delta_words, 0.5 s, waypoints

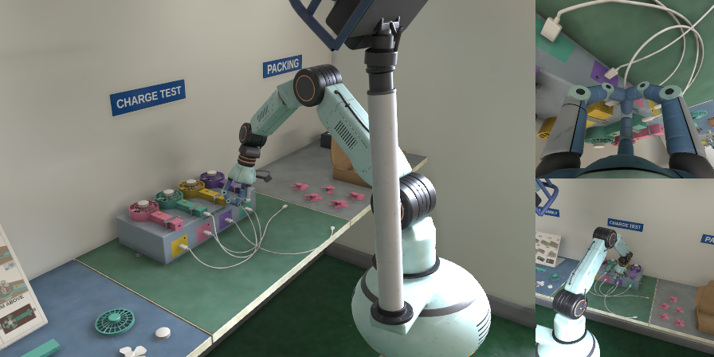R -116 685 1415, -26 96 -11, -30 -19 -94, 0, tips 0 -6 133, 7 4 133, -5 6 132. Base. Camera 796, 0 38 92, 100 1 0

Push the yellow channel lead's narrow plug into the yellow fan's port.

R left 8 up 1 away 9 tipaway 0 open 22t500520481i474486471m524483473 B500500500
